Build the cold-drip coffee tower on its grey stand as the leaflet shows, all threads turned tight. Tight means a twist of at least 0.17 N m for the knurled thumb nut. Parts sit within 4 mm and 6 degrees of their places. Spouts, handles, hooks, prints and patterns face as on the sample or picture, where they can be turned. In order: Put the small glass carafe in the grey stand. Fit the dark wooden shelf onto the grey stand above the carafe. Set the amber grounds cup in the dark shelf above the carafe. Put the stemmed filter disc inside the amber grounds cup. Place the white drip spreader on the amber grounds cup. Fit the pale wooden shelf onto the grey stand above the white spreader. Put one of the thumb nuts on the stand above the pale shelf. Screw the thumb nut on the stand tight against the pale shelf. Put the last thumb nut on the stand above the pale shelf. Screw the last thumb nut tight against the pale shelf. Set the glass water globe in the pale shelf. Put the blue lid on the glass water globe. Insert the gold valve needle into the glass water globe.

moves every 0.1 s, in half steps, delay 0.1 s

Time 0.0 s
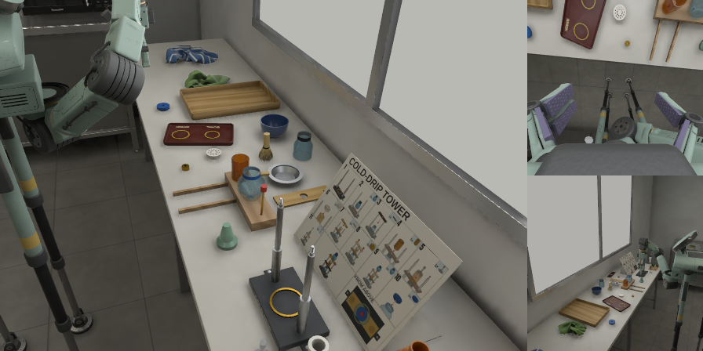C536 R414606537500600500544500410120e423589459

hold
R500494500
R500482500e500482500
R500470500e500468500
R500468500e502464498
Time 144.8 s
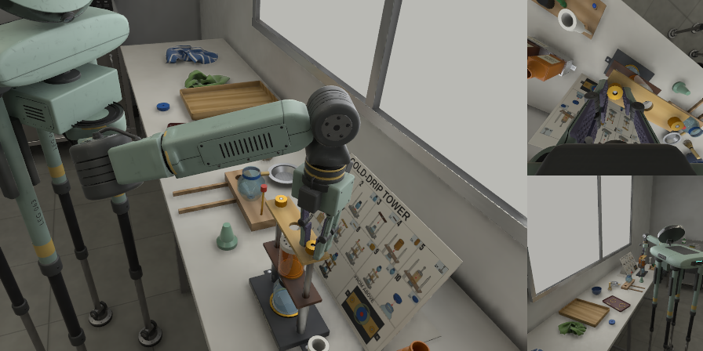C536 R527629381500600500427500568024e441595386

R498500498500614502500
R498500498500616502500e500496502
R496500499500618502500
R496500499500614500500e500502498
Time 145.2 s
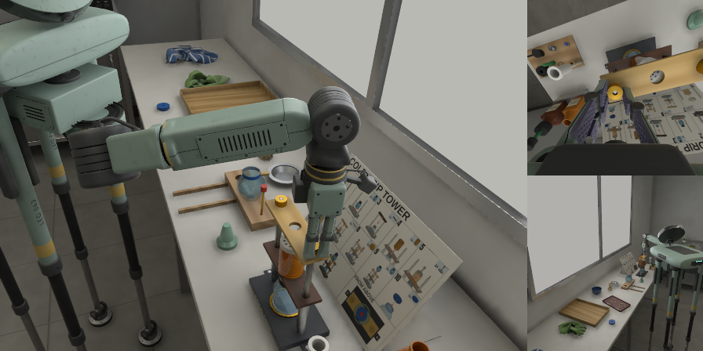C536 R527629381500600500502500600024e440592387

R496500499500614500500e500504498
R496500501502616502500
R496500501502616502500e500502498
R496500501500616500500
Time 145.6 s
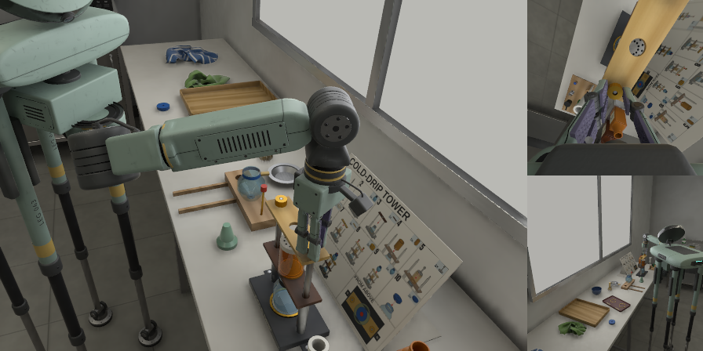C536 R527629380500600500575500567024e440592387

R496500501500614500500e496498499
R496500503500616500500e499506496
R496500503502614500500
R496500503502616500500e498502498
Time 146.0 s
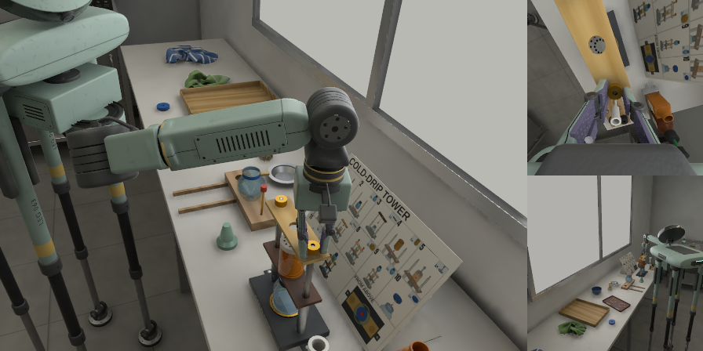C536 R527629380500600499600500491024e439592386

R496500503500616500500e500502498
R498500502500618502500
R498500502500610500510
R498500502500570500509
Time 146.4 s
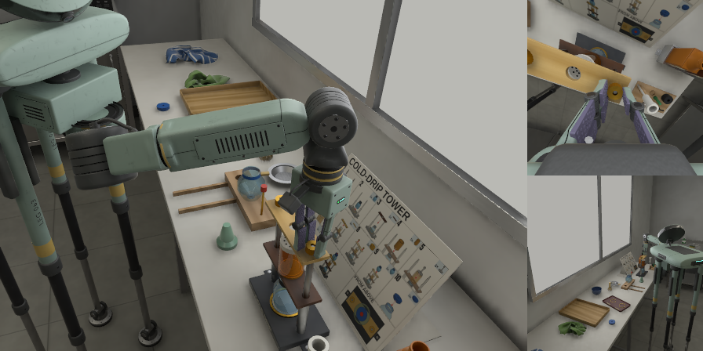C536 R526630380500600500560500420024e439592387

hold
hold
R500500500500492500500
R502500500500454500500
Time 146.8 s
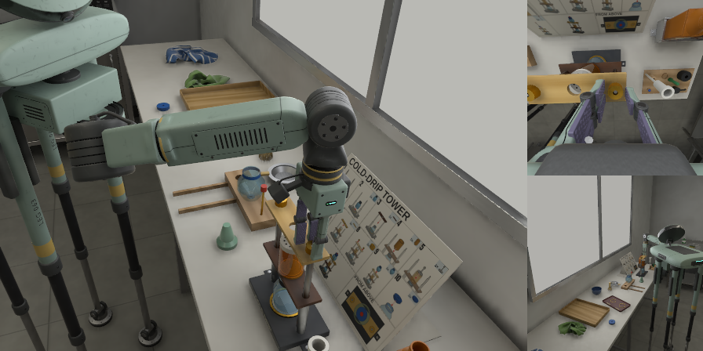C536 R526629381500600500533500405033e438590387

R502500500500412500500
R502500498500388500500
R500500498500386500500
R502500500500384500500
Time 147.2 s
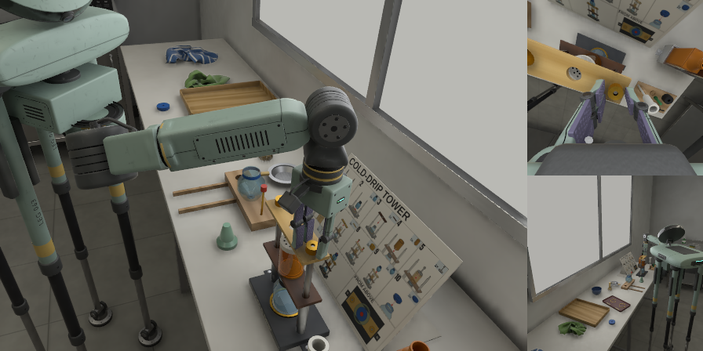C536 R526629381500600500575500434033e439593386

R502500500500384500500
R502502502500382500500
R502500502500386500500
R502500502500386500500
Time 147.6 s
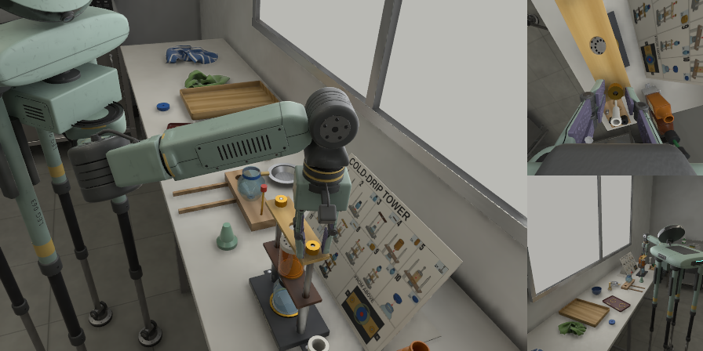C536 R526629380500600500599500511033e441597384

R502500500500384500500
R500502500500384500500
R500500502500386500500
R500500502500386500500
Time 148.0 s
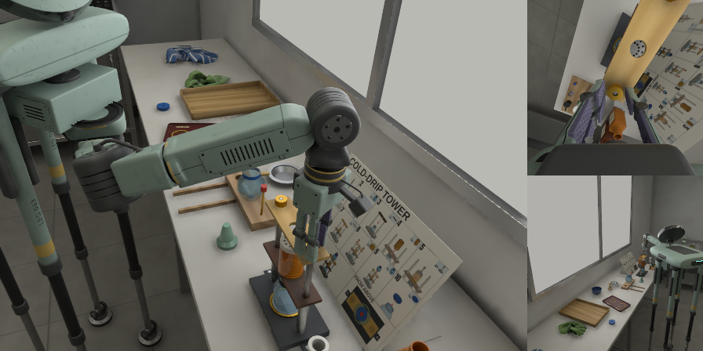C536 R527630381500600500550500586033e442601383

R500500502500384500500
R500500502500384500500
R500500502500386500500e498500500
R498500502500382500500
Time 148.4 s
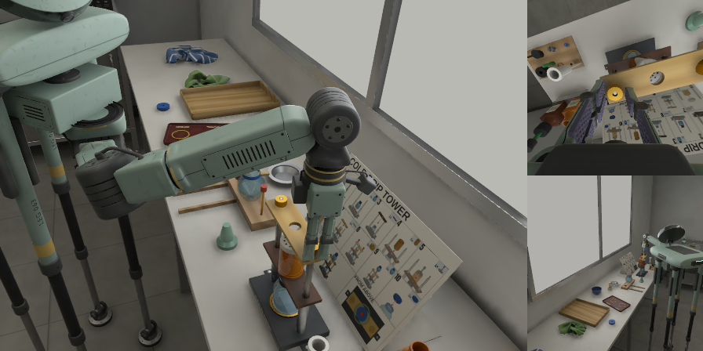C536 R527629381500600500471500596033e443603383

R498500500500384500500
R498500500500384500500
R498502500500382500500e494492501
R498500500500382500500
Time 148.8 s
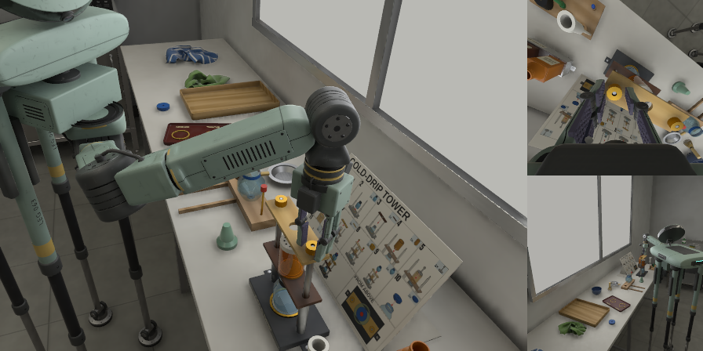C536 R526630381500600500415500552033e443604383

R498498500500386500500
R500500500500384500500
R500502500500386500500e496496501
R498500498500386500500e492488501
